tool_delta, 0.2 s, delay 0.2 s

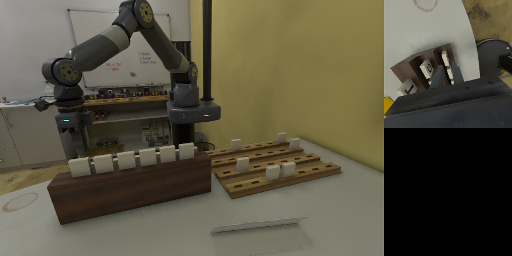R -342 222 475, 0 100 0, -27 0 96, 21. Base. Camera 359, -1 32 95, 100 3 0

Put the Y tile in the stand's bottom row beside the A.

R500562440500500500500
